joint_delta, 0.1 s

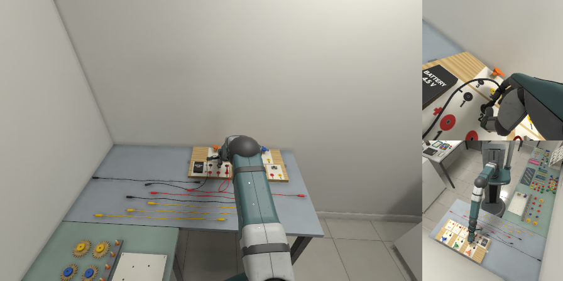R joints 18 68 72 -1 10, 749 -199 42, 10 7 -99, 90 -43 6, 11, tips 18 28 107, 17 65 108, 7 44 74. Torso joints 710. Base. Camera 20 141 873, 72 -29 -63, -37 -93 0

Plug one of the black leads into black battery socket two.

R494503488511348499t500500500i500500500m500500501 B500500500
